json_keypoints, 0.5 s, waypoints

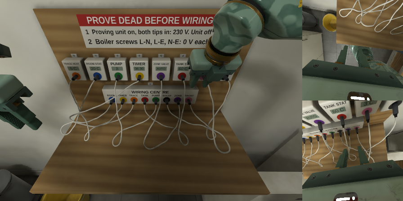R 503 -152 376, 44 2 -90, 5 -100 0, 31. L 346 285 366, 13 -4 -99, -9 -100 2, 30. Base. Head 0 39. Camera 150 0 592, 78 0 -63, 0 -100 0
{"right": {"points": [450.2, -155.4, 483.9, 501.4, -127.1, 376.1, 503.8, -177.7, 375.9]}, "left": {"points": [330.3, 289.0, 485.0, 343.3, 259.6, 366.6, 348.0, 309.8, 365.4]}, "base": [0.0, 0.0, 0.000], "head": [-0.001, 0.681]}

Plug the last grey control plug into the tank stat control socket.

{"right": {"points": [346.9, -198.7, 484.4, 367.3, -171.1, 366.7, 371.3, -221.6, 366.5]}, "left": {"points": [329.8, 288.8, 485.2, 342.9, 259.5, 366.8, 347.6, 309.7, 365.7]}, "base": [0.2, 0.0, 0.000], "head": [0.001, 0.680]}
